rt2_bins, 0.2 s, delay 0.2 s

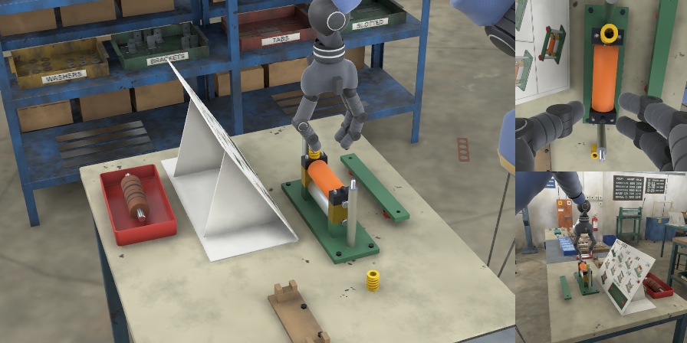R 652 -158 212, -1 1 -100, -98 17 1, 36, tips 0 -30 177, 15 29 178, -15 29 178. Base. Camera 1438 1013 1034, -39 -75 -54, -87 48 -3

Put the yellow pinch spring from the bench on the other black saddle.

0 135 163 128 127 128 128 194 128 128 128 128 128 128 128 128 128 128 128 128
